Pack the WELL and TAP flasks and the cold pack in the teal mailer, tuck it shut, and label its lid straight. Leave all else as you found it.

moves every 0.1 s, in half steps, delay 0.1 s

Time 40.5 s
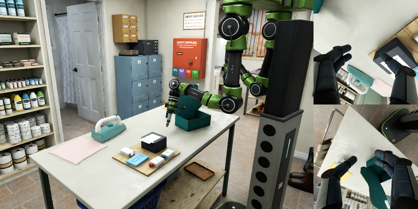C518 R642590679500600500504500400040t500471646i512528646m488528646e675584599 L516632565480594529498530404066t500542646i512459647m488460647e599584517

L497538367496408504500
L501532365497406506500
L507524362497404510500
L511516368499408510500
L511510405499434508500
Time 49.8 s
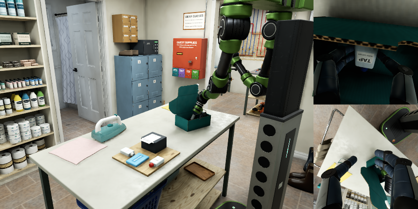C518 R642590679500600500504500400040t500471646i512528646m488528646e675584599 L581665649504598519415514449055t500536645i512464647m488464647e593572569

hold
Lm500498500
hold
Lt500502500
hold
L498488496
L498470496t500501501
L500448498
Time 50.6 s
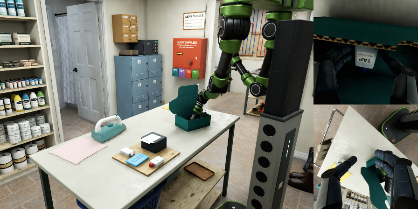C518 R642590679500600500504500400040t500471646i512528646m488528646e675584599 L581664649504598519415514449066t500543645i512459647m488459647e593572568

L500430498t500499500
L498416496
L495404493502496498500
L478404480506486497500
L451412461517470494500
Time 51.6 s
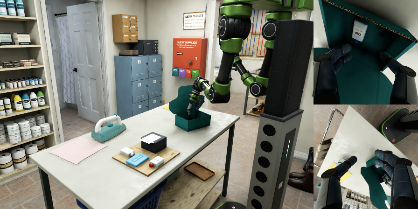C518 R642590679500600500504500400040t500471646i512528646m488528646e675584599 L565635636500593537437529428066t500542645i512459647m488459647e589583540

L409470397520450500500
L412476395516452502500
L414480393514452503500
L414486391512452503500
L416490390510454505500
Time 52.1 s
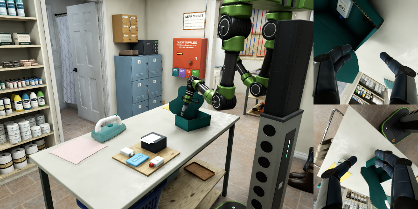C518 R642590679500600500504500400040t500471646i512528646m488528646e675584599 L546629616485587547465540415066t500542645i512459647m488459647e592585523

L418494388508454505500
L422498386503456506500
L424502386501456506500
L427506385499456506500
L429510383497456506500
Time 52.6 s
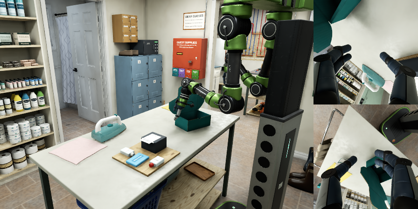C518 R642590679500600500504500400040t500471646i512528646m488528646e675584599 L529628592468584543492543410066t500542645i512459647m488459647e598584513

L433514381495456506500
L437518379492458503500
L439518380490458501500
L443520378488458499500
L447522376488458499500
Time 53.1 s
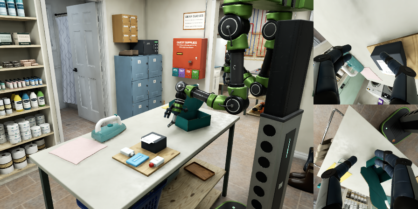C518 R642590679500600500504500400040t500471646i512528646m488528646e675584599 L515632568455585528518540410066t500542645i512459647m488459647e603584513

L452524373488460497500
L456524371486460495500
L460524370487460493500
L462522370487460491500
L468520368487460489500
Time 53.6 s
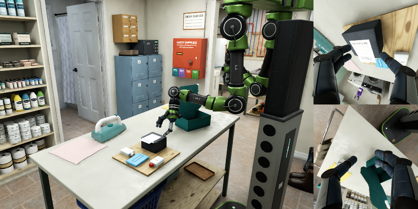C518 R642590679500600500504500400040t500471646i512528646m488528646e675584599 L505637541453588508545531416066t500542645i512459647m488459647e602584518

L473518367487460487500
L479516363487460485500
L483514364490460483500
L487510386491466485500
L493504427
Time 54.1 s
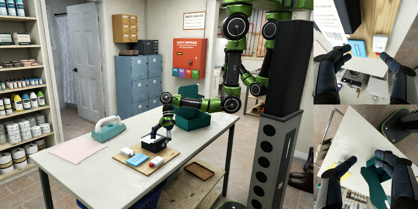C518 R642590679500600500504500400040t500471646i512528646m488528646e675584599 L500640514463592489569520430066t500542645i512459647m488459647e593585521

hold
hold
hold
hold
L502524498501500490500
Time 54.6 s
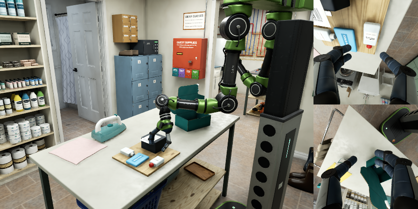C518 R642590679500600500504500400040t500471646i512528646m488528646e675584599 L499641507466593485574516435066t500542645i512459647m488459647e591585522

L500548498504498480500
L498568498505498472500
L496570498505498472500
L498566498504500474500
L500560498504500478500
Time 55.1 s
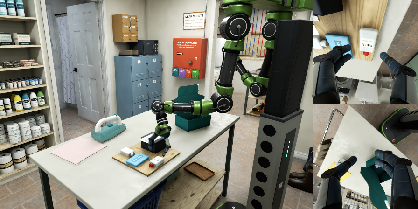C518 R642590679500600500504500400040t500471646i512528646m488528646e675584599 L499652507480597487576507436066t500542645i512459647m488459647e581584522

L502552498504500484500
L502546498501500488500
L502536498
L502526500500500496500
L502514500
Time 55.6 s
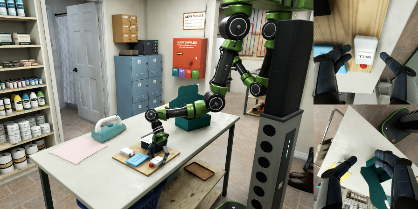C518 R642590679500600500504500400040t500471646i512528646m488528646e675584599 L500662507490599488577500436066t500542645i512459647m488459647e574583522

L502506500
hold
hold
Lt500496500i500504500m500504500
Lt500495500i500505500m500505500
Lt500495500i500505500m500505500
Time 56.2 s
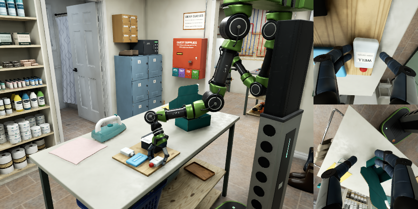C518 R642590679500600500504500400040t500471646i512528646m488528646e675584599 L499663507491599489577500436060t500539645i512462647m488462647e574583522

Lt500495500i500505500m500505500
Lt500495500i500505500m500505500
Lt500495500i500505500m500505500
Lt500495500i500505500m500505500
Lt500495500i500505500m500505500
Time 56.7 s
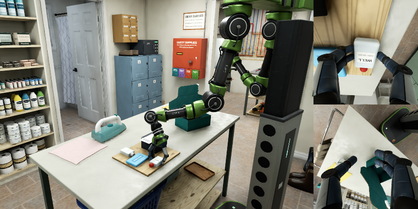C518 R642590679500600500504500400040t500471646i512528646m488528646e675584599 L499663507491599489577500436047t500532646i512468647m488468647e574583522

Lt500498500i500502500m500502500
Lt500493499i500506499m500506499
Lt500488497i500510498m500509498
Lt500487496i500511497m500510497
L502496498t500486496i500512497m500512497
L502480498500500504500
L504460500499502506500m500511498
L512440505495506514500
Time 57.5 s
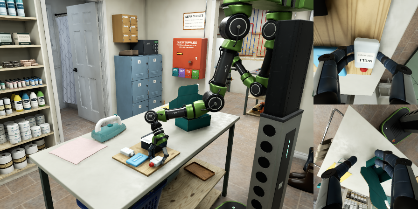C518 R642590679500600500504500400040t500471646i512528646m488528646e675584599 L500661507490599489576501436045t500531645i512469647m488469646e575583522

L525430516490514519500
L553440539478534518500
L576450564469554513500
L584454586463570511500
L577450600465576513500
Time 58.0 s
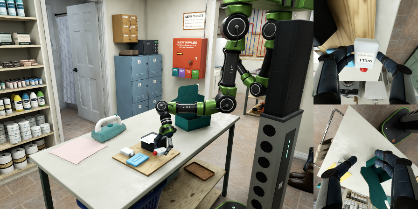C518 R642590679500600500504500400040t500471646i512528646m488528646e675584599 L509649516475594479557497418045t500531645i512469647m488469646e596585521

L562446610472576515500
L547446617482572516500
L539448622491568515500
L532452626496562516500
L532458628503558512500
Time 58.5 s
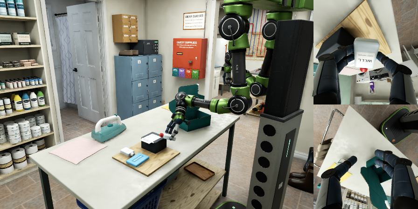C518 R642590679500600500504500400040t500471646i512528646m488528646e675584599 L519638540454587483512487402045t500531645i512469647m488469646e606583509

L534464630507554511500
L540470630509550507500
L544476631510548505500
L550480631510546501500
L554486630510544499500
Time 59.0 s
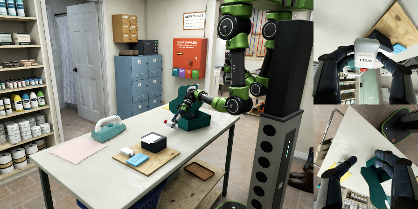C518 R642590679500600500504500400040t500471646i512528646m488528646e675584599 L527632567447585505477491403045t500531645i512469647m488469646e601583505

L558490626509542495500
L562494624509540493500
L567496623507538491500
L571500621505538488500
L575502620503538488500
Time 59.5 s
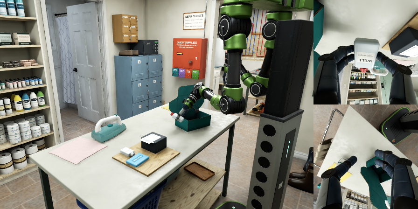C518 R642590679500600500504500400040t500471646i512528646m488528646e675584599 L540631593455586523451497413045t500531645i512469647m488469646e594584512

L577508618501536486500
L579510616497536486500
L579512616496536484500
L577516616490536481500
L571520617484536480500
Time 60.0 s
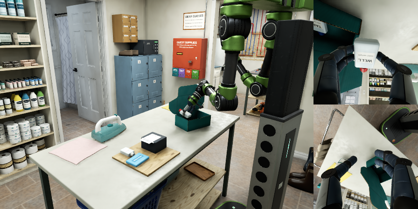C518 R642590679500600500504500400040t500471646i512528646m488528646e675584599 L556633618471591530430501429045t500531645i512469647m488469646e592584527

L555526620472536477500
L537532616466538475500
L517546592468530477500
L502560560475522484500
L498576526485510491500
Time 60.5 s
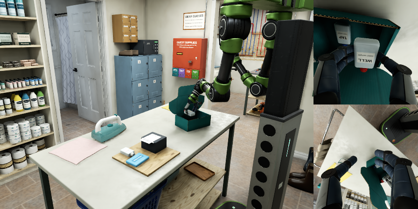C518 R642590680500600500504500400040t500471646i512528646m488528646e675584599 L564642639491598515416500446045t500531645i512469647m488469646e590579554

L497584508
L500584498
L500578496
L500566496
L500554498
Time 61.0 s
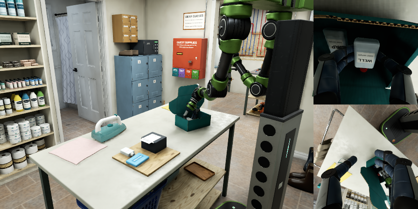C518 R642590679500600500504500400040t500471646i512528646m488528646e675584599 L564659640493599512415500448045t500531645i512469647m488469646e589576561

L500540498
L500532496
L500518496
L500508498
hold
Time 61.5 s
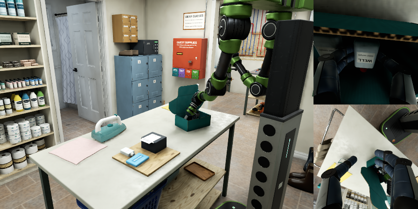C518 R642590679500600500504500400040t500471646i512528646m488528646e675584599 L564666641493599512415500448045t500531645i512469647m488469646e589574564

hold
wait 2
Lt500490498i500509498m500509498
Lt500497500i500503500m500503500
Lt500501500i500499500m500499500
Lt500502500i500498500m500498500
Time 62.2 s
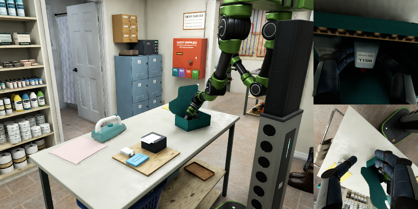C518 R642590679500600500504500400040t500471646i512528646m488528646e675584599 L564666641493599512415500448047t500532645i512468647m488468647e589574564

Lt500503500i500497500m500497500
Lt500504500i500496500m500496500
Lt500510500i500491500m500493500
Lt500511500i500491500
Lt500510500m500495500
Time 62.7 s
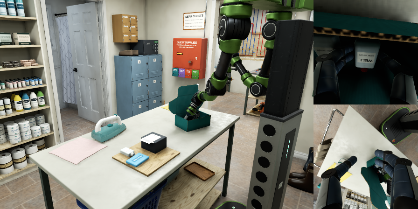C518 R642590679500600500504500400040t500471646i512528646m488528646e675584599 L564666641493599512415500448063t500541646i512461647m488461647e589574565

Li500497500
hold
hold
L498494496
L498480496t500500499i500500499
L498460496t500499499
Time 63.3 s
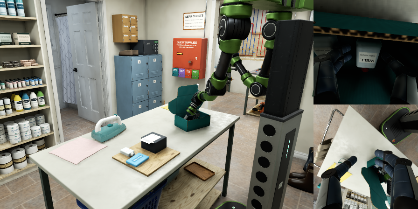C518 R642590679500600500504500400040t500471646i512528646m488528646e675584599 L564665640493599512415500448070t500546645i512458647m488459647e589575564

L500438498t500498500i500501500
L500424498
L498410496502498500500t500498500
L493400493508494501500t500498500
L475402484522476500500
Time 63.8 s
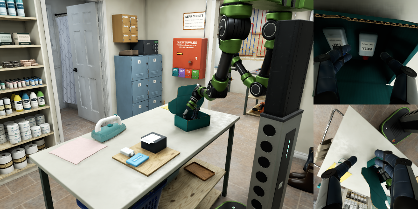C518 R642590679500600500504500400040t500471646i512528646m488528646e675584599 L564650640492599513415501447067t500543645i512459647m488459647e589577557

L456408472538456500500
L436416458555436497500
L425418447562424498500
L418418436566416498500
L416420430564414498500
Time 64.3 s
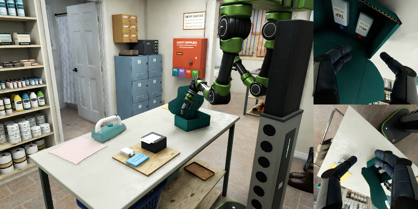C518 R642590679500600500504500400040t500471646i512528646m488528646e675584599 L551631633481589542444525421066t500542645i512459647m488459647e589583539

L417422426563412496500
L417426422559412496500
L417432418555412493500
L416438414553410493500
L416446410551408493500
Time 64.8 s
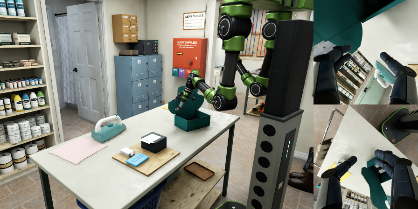C518 R642590679500600500504500400040t500471646i512528646m488528646e675584599 L533616618453569555498561421066t500542645i512459647m488459647e592585523

L417456406549404491500
L419468402547402488500
L421478400546402486500
L425492400544400486500
L427502399542400484500
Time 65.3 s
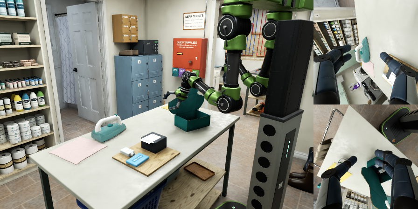C518 R642590679500600500504500400040t500471646i512528646m488528646e675584599 L516609598426559533547580462066t500542645i512459647m488459647e595584517

L429516397540398482500
L433524397538400482500
L437534398538398480500
L441540400536398479500
L443546400536398477500
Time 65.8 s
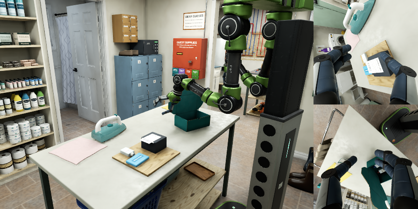C518 R642590679500600500504500400040t500471646i512528646m488528646e675584599 L501615576425566494562574526066t500542645i512459647m488459647e595585519

L445552402536400477500
L447554405537400475500
L451556405537400475500
L451554405538400476500
L451556403538400478500
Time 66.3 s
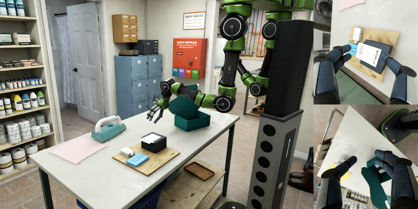C518 R642590679500600500504500400040t500471646i512528646m488528646e675584599 L491626556453582468533550580066t500542645i512459647m488459647e588585523

L449552403540400478500
L447548401542402478500
L446542396542402480500
L446536390544402482500
L445530384544404484500
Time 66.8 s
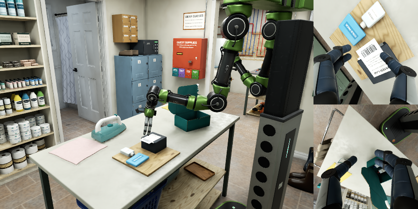C518 R642590679500600500504500400040t500471646i512528646m488528646e675584599 L480637536490596475474522594066t500542645i512459647m488459647e577583523

L445524378543406488500
L446516372543408490500
L451510377541416494500
L467504408528440497500
L483502450514468499500
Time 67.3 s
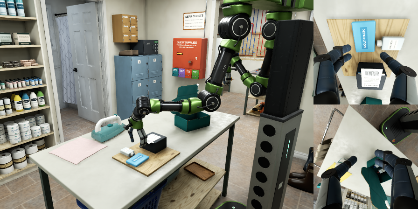C518 R642590679500600500504500400040t500471646i512528646m488528646e675584599 L470641512505600504423501564066t500542645i512459647m488459647e565581516

hold
hold
hold
hold
hold
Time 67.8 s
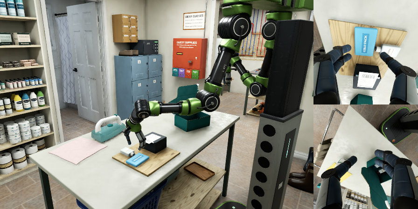C518 R642590679500600500504500400040t500471646i512528646m488528646e675584599 L469641510505600506420500561066t500542645i512459647m488459647e565580515

L504510498498500502500t500504500i500496500m500496500
L504522498t500512500i500487500m500487500
L504532500496500504500t500514500i500485500m500486500
L504534500496500504500
L504536500496500504500
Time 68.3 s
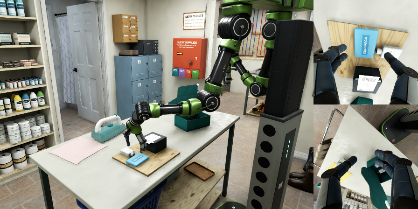C518 R642590679500600500504500400040t500471646i512528646m488528646e675584599 L469646510503600504420500561092t500555645i512446647m488446647e565581516

L504536500496500504500
L504536500496500504500
L504536500496500504500
L504538498496500504500
L504540498496500504500
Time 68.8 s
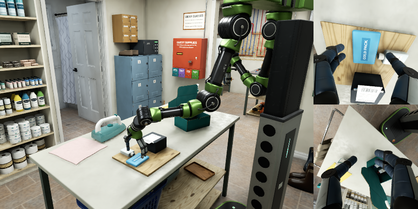C518 R642590679500600500504500400040t500471646i512528646m488528646e675584599 L469654510501600501420500561095t500557645i512444647m488445647e566581516

L502544498
L502546500
L502540500
L502532500
L502518498
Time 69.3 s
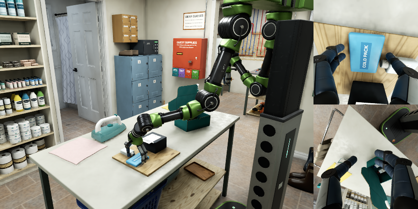C518 R642590679500600500504500400040t500471646i512528646m488528646e675584599 L470663510500600500421501561095t500557645i512444647m488445647e564580516

hold
hold
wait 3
Lt500494500i500505500m500505500
hold
Lt500494500m500505500
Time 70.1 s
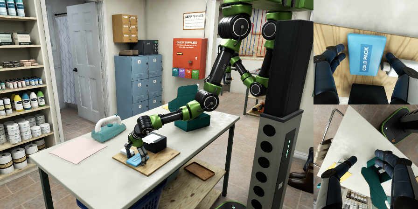C518 R642590679500600500504500400040t500471646i512528646m488528646e675584599 L469664510500600500420500561090t500554645i512446647m488447647e564580516

Lt500494500i500505500m500505500
Lt500494500i500505500m500505500
Lt500494500i500505500m500505500
Lt500499500i500505500m500505500
Li500501500m500500499
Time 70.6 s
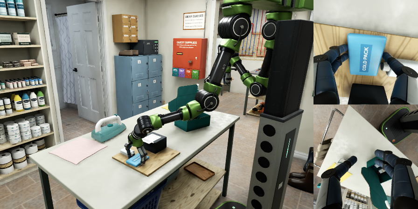C518 R642590679500600500504500400040t500471646i512528646m488528646e675584599 L469664510500600500420500561077t500547645i512453647m488453646e564580516

Lt500494500i500503500m500504500
Lt500488500i500507500m500507500
Lt500484499i500510500m500511500
Li500511500m500511500
L502488500t500485499i500512500m500512500
L502470500
L502446500498504502500
L502422502496508504500
L501400510489522509500
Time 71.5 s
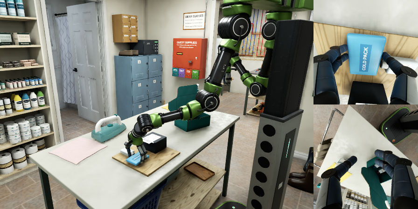C518 R642590679500600500504500400040t500471646i512528646m488528646e675584599 L469659510500600499421500561075t500545645i512453647m488453647e566581516

L498382522478542516500
L499374536470560521500
L503372549463572525500
L512376559462576524500
L522382568460578524500
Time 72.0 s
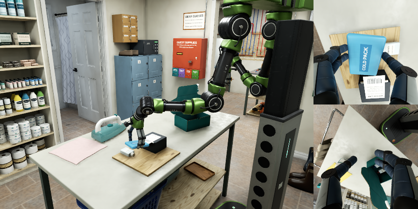C518 R642590679501600500504500400040t500471646i512528646m488528646e675584599 L469635516484597484447505584075t500545645i512453647m488453647e574583520

L531390579458580524500
L536396586458580524500
L545404593460580524500
L551412595460578522500
L557420600462578520500
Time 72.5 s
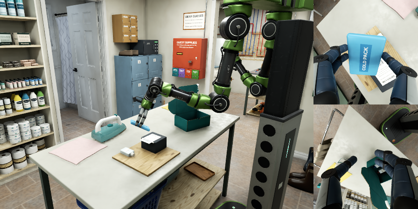C518 R642590679500600500504500400040t500471646i512528646m488528646e675584599 L474613533454585474497528596075t500545645i512453647m488453647e584584522

L561428602462578520500
L567436603462578520500
L571442603464578521500
L577448602464578521500
L581454602464580519500
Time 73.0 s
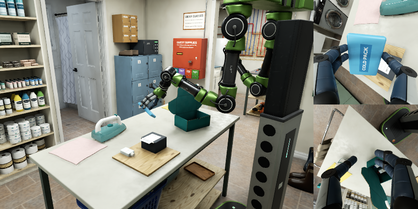C518 R642590679500600500504500400040t500471646i512528646m488528646e675584599 L487599554430570485539555573075t500545645i512453647m488453647e593585521

L583462602464580519500
L587470603464580519500
L589478601464582519500
L591486599464582519500
L593494597462584516500
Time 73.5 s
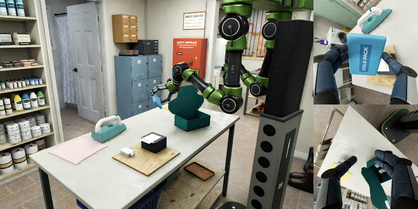C518 R642590679500600500504500400040t500471646i512528646m488528646e675584599 L504592576420558512559576526075t500545645i512453647m488453647e598584516

L595502595462584516500
L596512593462584516500
L596520590462582516500
L596530588462582515500
L596536586462580515500
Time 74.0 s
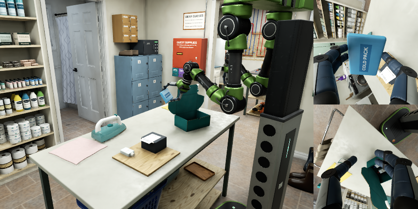C518 R642590679500600500504500400040t500471646i512528646m488528646e675584599 L523593597429557542548582470075t500545645i512453647m488453647e597584513

L595544583462580515500
L595552579460580514500
L593560575459578512500
L593566573459578512500
L590570571457576510500
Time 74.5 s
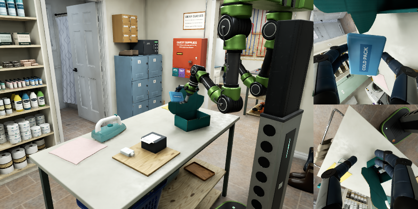C518 R642590679500600500504500400040t500471646i512528646m488528646e675584599 L543604615453565559510571430075t500545645i512453647m488453647e593585518

L588574569455576510500
L584578566453576510500
L580582564451576509500
L574582563447576507500
L567580561443576505500
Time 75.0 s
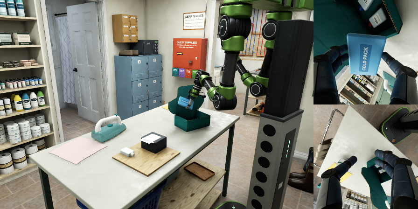C518 R642590679500600500504500400040t500471646i512528646m488528646e675584599 L561621629479582553463543418075t500545645i512453647m488453647e591584532

L557574558442574502500
L545566555440570500500
L531558549440566498500
L520552544442558498500
L511554533452546497500
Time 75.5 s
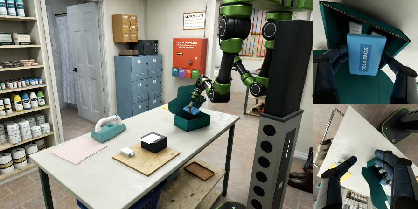C518 R642590679500600500504500400040t500471646i512528646m488528646e675584599 L572636640497598519424510436075t500545645i512453647m488453647e591578557

L504564518466530499500
L501572506482516498500
L500576498
L500568498
L500558496
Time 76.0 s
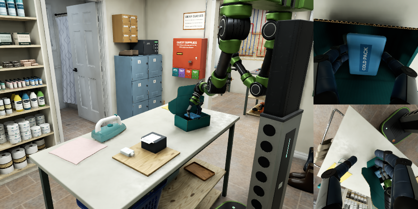C518 R642590679500600500504500400040t500471646i512528646m488528646e675584599 L573651644500600499414500449075t500545645i512453647m488453647e591571570

L500544498
L500536496
L500524498
hold
hold
